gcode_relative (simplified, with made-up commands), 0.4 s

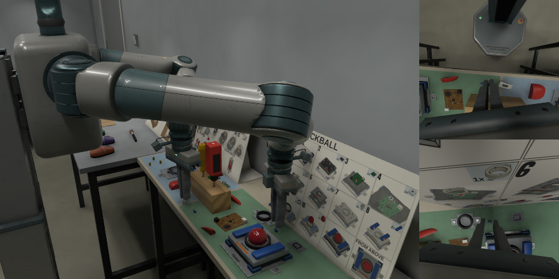R 562 -312 37, 0 0 -100, -23 -97 0, 23. L 364 -75 62, 1 0 -100, -23 97 0, 6. Base. Camera -13 -1050 656, 41 84 -36, 89 -45 -3

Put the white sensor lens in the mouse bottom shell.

T1 G91 G1 X0.0 Y0.3 Z0.1
T2 G91 G1 X8.0 Y89.0 Z3.5 A0.4 B-0.2 C22.3 S0.0
